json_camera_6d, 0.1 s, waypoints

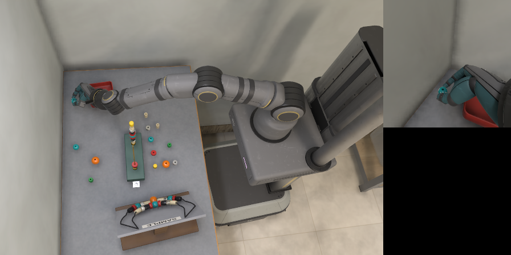R -414 -99 1262, -73 41 54, -22 -90 38, 7, tips 13 24 105, 13 51 105, 5 37 57. Base. Camera 1959, 11 -42 -90
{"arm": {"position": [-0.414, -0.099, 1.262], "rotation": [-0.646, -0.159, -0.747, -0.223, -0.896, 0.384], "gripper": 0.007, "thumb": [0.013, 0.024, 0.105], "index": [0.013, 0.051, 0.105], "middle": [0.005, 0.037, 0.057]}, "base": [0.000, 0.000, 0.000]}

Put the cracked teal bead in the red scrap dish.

{"arm": {"position": [-0.353, -0.143, 1.248], "rotation": [-0.648, -0.157, -0.745, -0.224, -0.896, 0.384], "gripper": 0.000, "thumb": [0.014, 0.036, 0.101], "index": [0.015, 0.039, 0.102], "middle": [0.005, 0.037, 0.055]}, "base": [0.000, 0.000, 0.000]}
